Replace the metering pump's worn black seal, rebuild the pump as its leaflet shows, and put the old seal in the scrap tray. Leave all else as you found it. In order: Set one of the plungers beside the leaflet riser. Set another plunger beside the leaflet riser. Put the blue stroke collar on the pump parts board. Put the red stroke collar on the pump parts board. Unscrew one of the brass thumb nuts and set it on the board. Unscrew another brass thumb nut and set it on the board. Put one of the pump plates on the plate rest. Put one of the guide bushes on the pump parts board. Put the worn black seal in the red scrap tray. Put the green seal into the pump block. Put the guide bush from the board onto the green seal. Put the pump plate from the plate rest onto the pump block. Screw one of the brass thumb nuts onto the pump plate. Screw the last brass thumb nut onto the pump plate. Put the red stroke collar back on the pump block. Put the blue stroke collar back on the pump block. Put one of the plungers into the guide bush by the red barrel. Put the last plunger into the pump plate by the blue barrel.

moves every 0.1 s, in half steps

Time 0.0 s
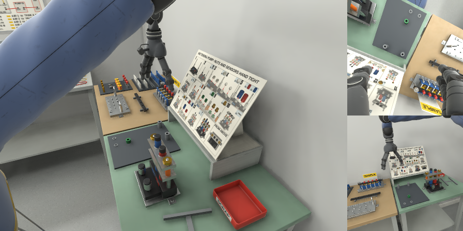C532 R478583458501600500432501573152t500408677i515590678m485590678e486493349

R496498499
R498494500
R498484500e501490504
R496470499e501476504
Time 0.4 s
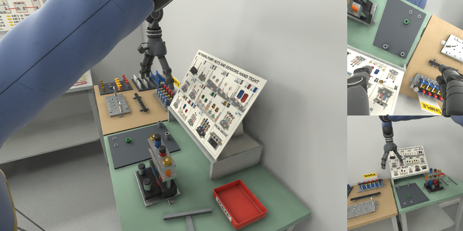C532 R479581458500600500432501573152t500408677i515590678m485590678e486492349

R496458501e501466504
R496450499e499462504
R496448499e499460504
R496450499e499462504
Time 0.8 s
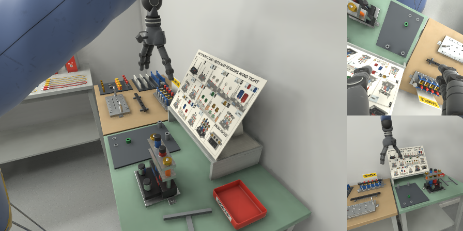C532 R478572458501600500432501573152t500408677i515590678m485590678e486483349

R498458502e501466504
R498460502e501466504
R496458499e501464504
R496458499e502464502
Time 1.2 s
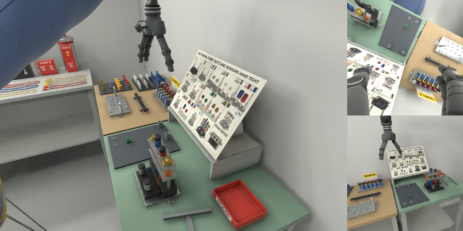C532 R478562458500600500432501573152t500408677i515590678m485590678e486474349

R496458499e501466504
R496460499e501468504
R496462499e501468504
R496462499e503468505
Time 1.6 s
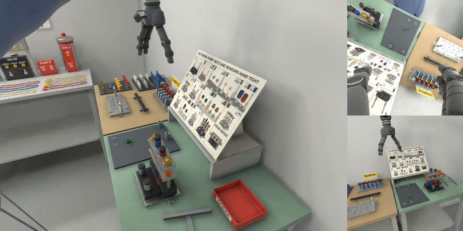C532 R478554458501600500432501573152t500408677i515590678m485590678e486465349

R496458501e503466505
R496458501e503464505
R496468499e505468505
R498480500e506482503
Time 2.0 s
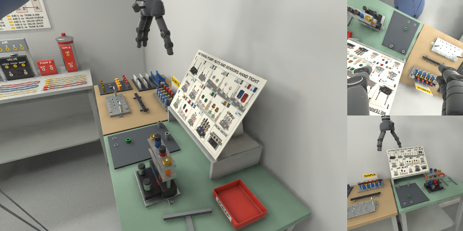C532 R478546458501600500432501573152t500408677i515590678m485590678e486457349

hold
hold
hold
hold
hold
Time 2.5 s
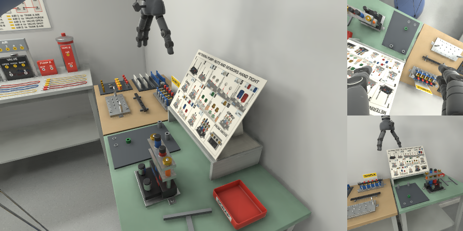C532 R479546458500600500432501573152t500408677i515590678m485590678e487456349

R496504485500494500500t500506500i500494500m500494500e498490487
R497512471500488500500t500512500i500488500m500488500e497478473
R496514463500484500500t500511500i500489500m500489500e498474465
R497516461500484500500t500509499i500490499m500490499e496474465
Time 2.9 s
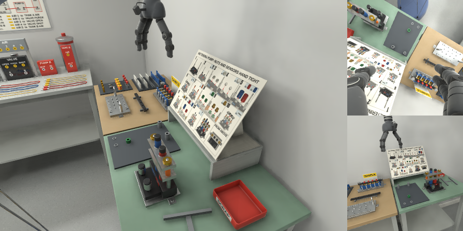C532 R479549453501600500426501567138t500419677i515579679m485579679e486451343

R499516461500484500500t500507499i500490499m500490499e494474464
R499516461500484502500t500506500i500489500m500489500e496478465
R499516461500484502500t500506500i500488500m500488500e506490466
R501518462500484500500t500507500i500487500m500487500e514502468
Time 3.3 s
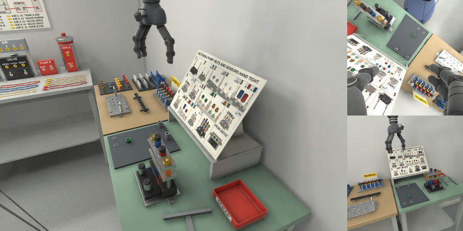C532 R479552445500600499419500559120t500426677i515568678m485568678e485446335

R501518462500484500500t500508500i500488500m500488500e518508469
R499518461500484502500t500508500i500488500m500488500e518508469
R499516461500484502500t500508500i500488500m500488500
R499516461500482500500t500509500i500488500m500488500
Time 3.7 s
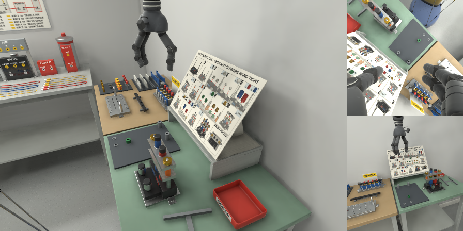C532 R480557436499600499412500548096t500435677i515553678m485553678e488447327

R499516461500482500500t500510500i500488500m500488500
R499516461500484500500t500510500i500488500m500488500
R499516461500484502500t500509500i500488500m500488500e524522468
R499516461500484502500t500511500i500488500m500488500e526526468
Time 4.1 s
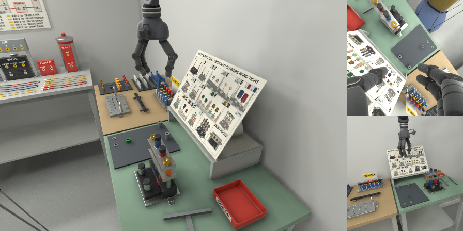C532 R480562427499600500406499535067t500448677i515537678m485537678e492449320

R501518462500484500500t500512500i500488500m500488500
R499518461500484500500t500512500i500490500m500490500
R497516461500484500500t500512500i500495500m500495500
R498516463500484500500t500512500i500497500m500497500
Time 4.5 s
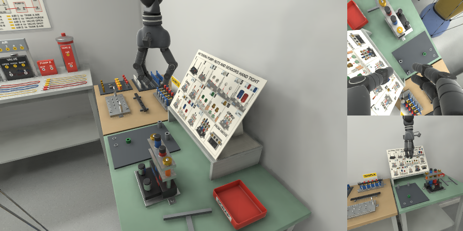C532 R481567418499600500403499522040t500462677i515525678m485525678e495452312

R499516461500484502500t500512500
R499518461500484502500t500509498i500491498m500491498
R499518461500484500500t500503500i500499500m500499500
R501516462500484500500t500508498i500495499m500495499e505506470
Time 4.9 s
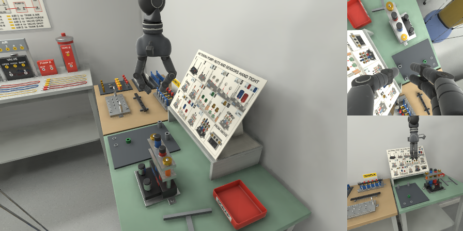C532 R481571410498600500401498512024t500474676i515521677m485521677e498454304

R499516461498484500500t500501501i500503501m500503501
R499516461498484500500
R499518461500482502500
R501518462500482502500i500502500m500502500
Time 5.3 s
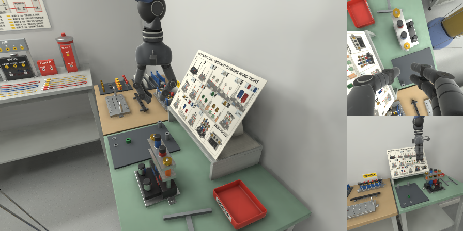C532 R482575401497600499400497497024t500476677i515522678m485522678e499456297

R499518461500484500500
R499516461500484500500
R499516461500484500500
R498516463500484500500
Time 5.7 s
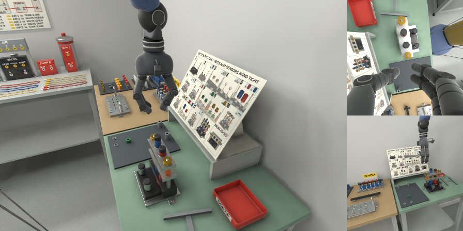C532 R483580392497600499401497484026t500476677i515523678m485523678e501459290

R499518461500484502500e506514465
R499518461500484502500e506516463
R499516461500484500500e515532458
R500516464500484500500e524550457
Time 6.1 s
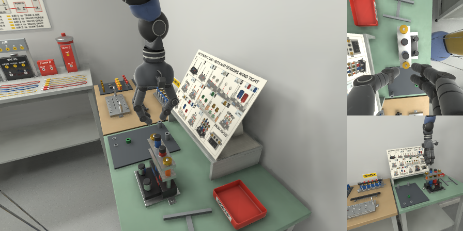C532 R483584384496600499404496473026t500476677i515523678m485523678e503463282

R500516465500486500500e519542461
R499514469500488500500
R497504483500492500500
R495500495
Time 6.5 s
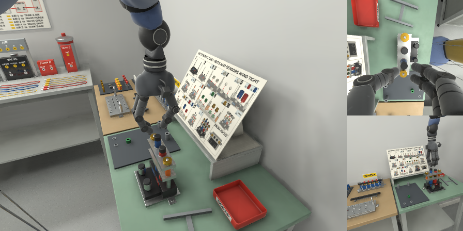C532 R484588377496600499407496464026t500476677i515523678m485523678e505469275

hold
hold
hold
hold
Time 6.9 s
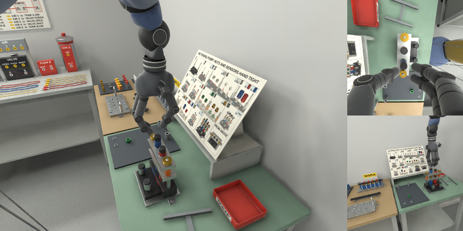C532 R484588377496600499407496463026t500476677i515523678m485523678e505469275

R496494499
R494494499
hold
hold
hold
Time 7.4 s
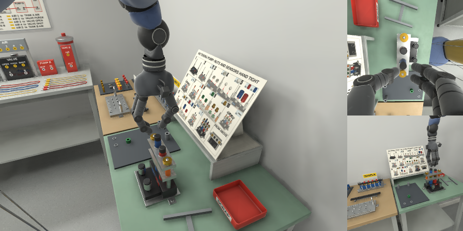C532 R483587377496600499407496463026t500476677i515523678m485523678e505469275

R502508502500498500500
R504522503500496500500
R504530503
R504532503500498498500t500504500i500496500m500496500
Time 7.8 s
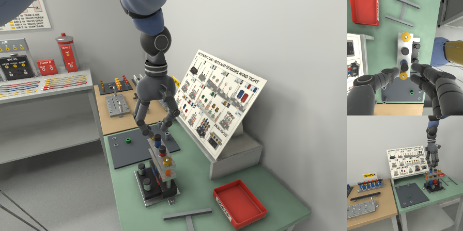C532 R484592377496600498408495461026t500476677i515523678m485523678e506471277

R500528502t500505500i500495500m500495500
R496520499t500505500e506510503
R496510499500500500500t500505500i500495500m500495500
Rt500505500i500495500m500495500
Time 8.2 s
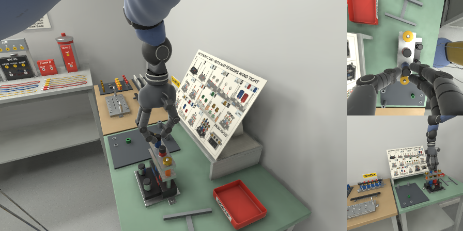C532 R485597377496600498408496461015t500481677i515519678m485518678e507473279

Rt500502500i500495500m500495500
Rt500499500i500501500m500495500
Rt500504498i500498499m500499499
Rt500509497i500495498m500497498
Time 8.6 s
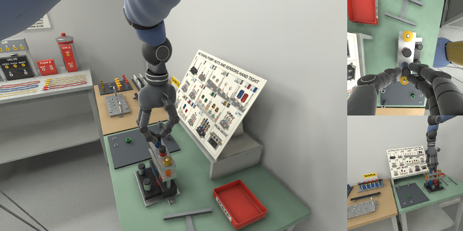C532 R485597377496600498408496461012t500481677i515517678m485515678e507473278

R498494500i500494498
R498478500m500496498
R496456501i500494498
R496432501
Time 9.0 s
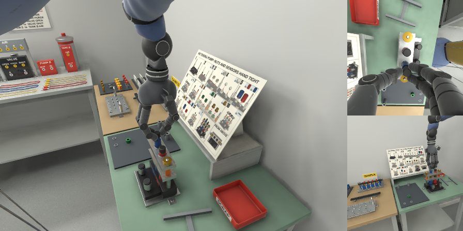C532 R485594377496600498408496461010t500484677i515517678m485516678e506471277

R496416499m500495498e477466478
R498410502t500508497i500493497m500494498e475460479
R497412504t500509496i500492497e476462486
R496422511m500493498e480466497
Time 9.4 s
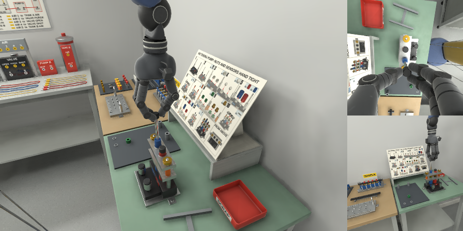C532 R485574377496600499408496461010t500484676i515517678m485515678e501462273

R496436524
R496468546
R492504568i500492497
R490532581
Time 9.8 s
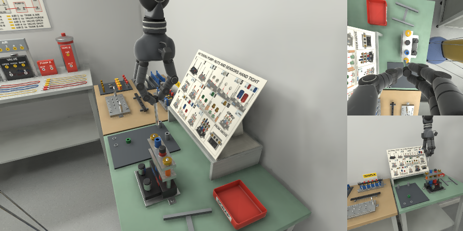C532 R484567387496600498408496461009t500484676i515517678m485515678e499458282

R491544590e512508593
R490548592e510512597
R488548591e510522595
R488550591e508528595
